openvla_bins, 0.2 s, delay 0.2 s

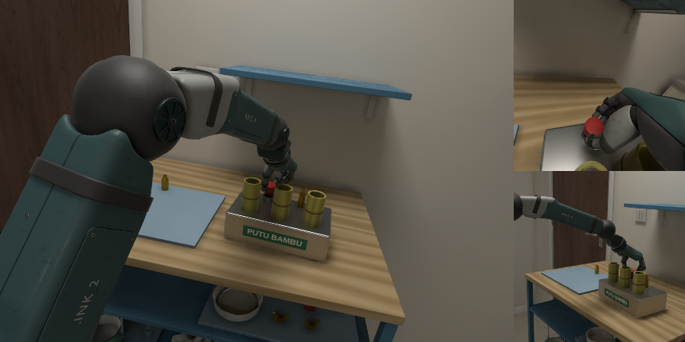R 39 39 812, -34 71 62, 80 -14 59, 28, tips 15 25 124, 24 68 125, 7 67 125. Camera 458, 12 -92 -37

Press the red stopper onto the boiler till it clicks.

128 131 129 128 128 128 35 128 128 128 128 128 128 128 128 128
